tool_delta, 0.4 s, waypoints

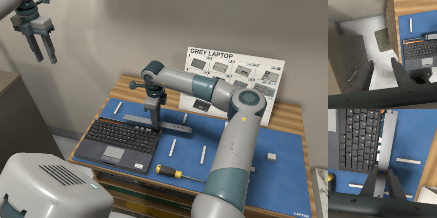R -37 798 702, 0 100 0, 27 0 96, 28. L -451 542 797, 0 100 0, 96 0 -27, 50. Base. Camera 1696, 0 72 70, 100 0 0

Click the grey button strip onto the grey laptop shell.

R613486513500501500494 L500499500 B500500500
